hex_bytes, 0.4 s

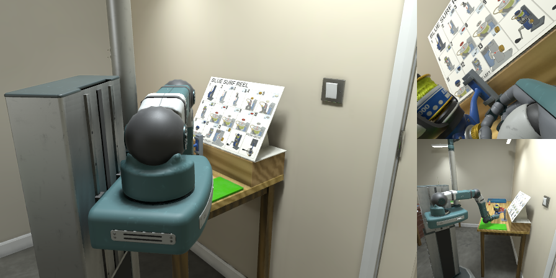R -110 496 1300, -58 6 81, 82 2 58, 0, tips 17 40 106, 20 51 107, 6 44 69. Base. Camera 1391, 0 30 95, 100 0 0

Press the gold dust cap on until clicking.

80C7FB88B815802801FFF8238EA76582772E7568018007D38028007F7
